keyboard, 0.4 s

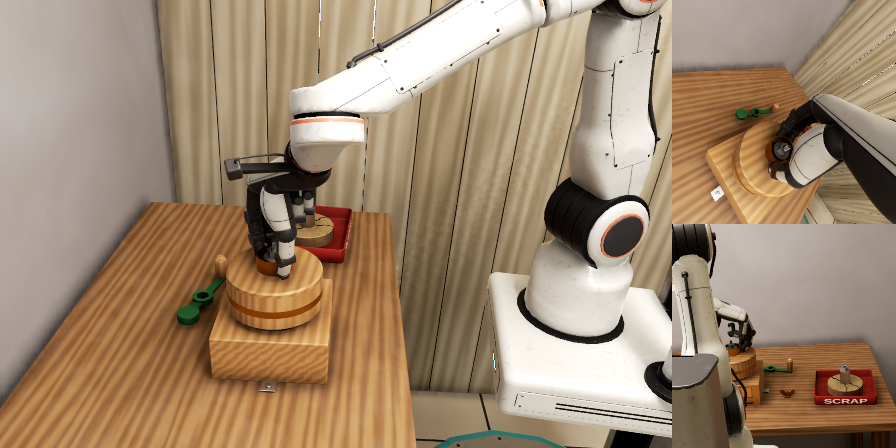R -79 465 767, 0 100 -1, -43 1 90, 47, tips 22 31 177, 34 99 178, 9 99 178, -14 60 80, -31 59 72. Base. Camera 641, 2 47 88, 100 -4 0

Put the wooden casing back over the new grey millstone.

> f13 z4 thumb -2 -34 8 index 2 18 4 middle 1 19 6
